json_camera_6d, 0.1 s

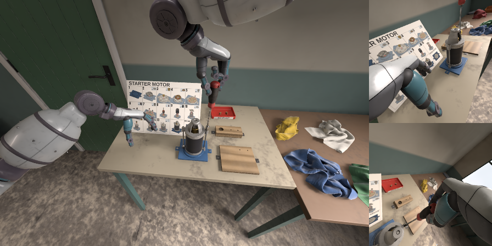R 103 -124 480, 15 79 59, 92 -33 20, 14, tips 15 34 153, 23 79 155, 9 56 79. L -197 56 647, 23 83 50, -65 51 -55, 111, tips 21 8 153, 34 -123 155, 9 -124 154. Base. Camera 610, 0 -73 -69
{"right": {"position": [0.103, -0.124, 0.480], "rotation": [-0.354, -0.516, 0.780, 0.923, -0.329, 0.201], "gripper": 0.014, "thumb": [0.015, 0.034, 0.153], "index": [0.023, 0.079, 0.155], "middle": [0.009, 0.056, 0.079]}, "left": {"position": [-0.197, 0.056, 0.647], "rotation": [0.720, 0.202, -0.664, -0.655, 0.515, -0.553], "gripper": 0.111, "thumb": [0.021, 0.008, 0.153], "index": [0.034, -0.123, 0.155], "middle": [0.009, -0.124, 0.154]}, "base": [0.000, 0.000, 0.000]}

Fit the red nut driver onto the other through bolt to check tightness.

{"right": {"position": [0.102, -0.125, 0.478], "rotation": [-0.358, -0.515, 0.779, 0.919, -0.341, 0.197], "gripper": 0.000, "thumb": [0.024, 0.063, 0.145], "index": [0.027, 0.055, 0.146], "middle": [0.009, 0.056, 0.079]}, "left": {"position": [-0.197, 0.056, 0.647], "rotation": [0.720, 0.202, -0.664, -0.655, 0.515, -0.553], "gripper": 0.111, "thumb": [0.021, 0.007, 0.153], "index": [0.033, -0.124, 0.155], "middle": [0.009, -0.124, 0.154]}, "base": [0.000, 0.000, 0.000]}
